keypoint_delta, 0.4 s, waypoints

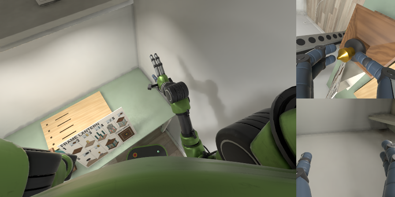R 32 532 445, -38 8 92, -3 -100 7, 126, tips 0 -75 146, 12 74 147, -12 74 147. L -626 738 -46, 53 76 -37, -63 64 43, 35, tips 0 27 145, 12 -25 146, -12 -26 146. Base. Head -8 64. Camera 1017, 0 90 44, 100 0 0

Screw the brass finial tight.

R500500500t500500500i500500500m500500500 L500500500509490494492508506t500492501i500507501m500506501 B500500500 E500499
